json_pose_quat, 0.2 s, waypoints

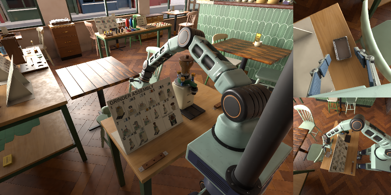R 651 50 63, 5 42 -91, 99 -13 -1, 80. Base. Camera -136 486 734, 68 -46 -57, -58 -82 -3
{"arm": {"position": [0.651, 0.050, 0.063], "rotation": [0.145, -0.736, -0.642, -0.160], "gripper": 0.080}, "base": [0.000, 0.000, 0.000]}

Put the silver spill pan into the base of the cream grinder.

{"arm": {"position": [0.652, 0.048, 0.046], "rotation": [0.141, -0.737, -0.641, -0.160]}}
